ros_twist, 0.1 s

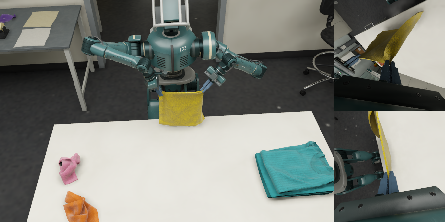R 344 -76 1079, -1 35 -94, 100 0 -1, 3. L 340 157 1086, 27 -66 -70, 61 68 -40, 3. Base. Camera 1670 -32 2281, -70 -1 -71, 3 100 -4

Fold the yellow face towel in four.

right_twist: {linear: {x: 0.078, y: -0.001, z: -0.053}, angular: {x: 0.00, y: -0.04, z: -0.01}}
right_gripper: {position: 0.000}
left_twist: {linear: {x: 0.077, y: -0.001, z: -0.056}, angular: {x: 0.02, y: 0.04, z: 0.06}}
left_gripper: {position: 0.001}
cmd_vel: {linear: {x: 0.000, y: 0.000}, angular: {z: 0.00}}
